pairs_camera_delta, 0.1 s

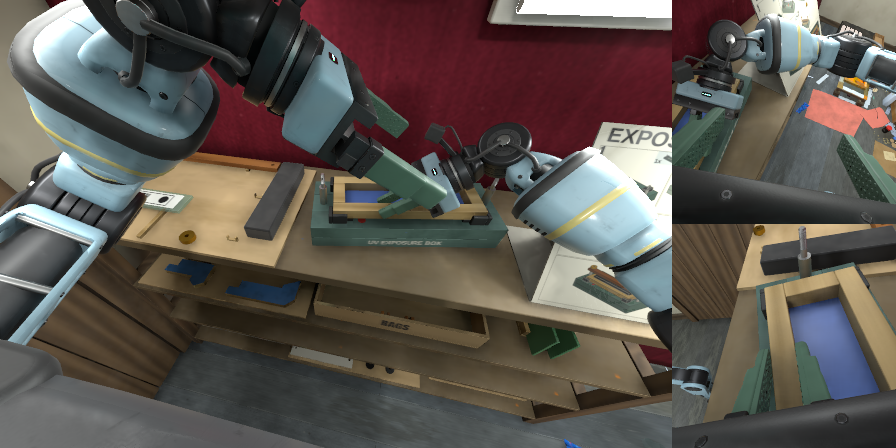R 97 -35 491, -81 39 44, 2 -73 68, 23. L 71 -69 245, 82 35 46, 6 73 -68, 110. Base. Camera 427, 0 -68 -73

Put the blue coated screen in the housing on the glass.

R: position x=+0 y=+1 z=+1 grip=+13 | L: position x=+0 y=+0 z=+0 | base forward=+0 left=+0 turn_left=+0.0
